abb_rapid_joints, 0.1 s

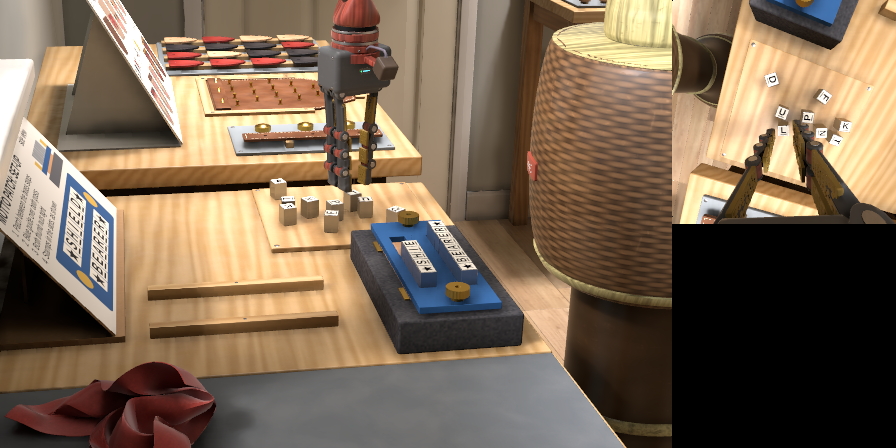R joints -8 15 44 103 0 17 66, 466 60 57, 0 0 -100, 86 52 0, 29. Torso joints 261. Camera 527 1555 555, -2 -93 -36, -100 2 1
MoveAbsJ [-7.7,15.2,44.2,103.1,0.2,17.2,66.4], vmax, fine, tool0;
g_MoveTo 28.5;
Set_torso [260.8];

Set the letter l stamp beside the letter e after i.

MoveAbsJ [-7.8,15.5,44.2,102.9,0.1,17.2,66.7], vmax, fine, tool0;
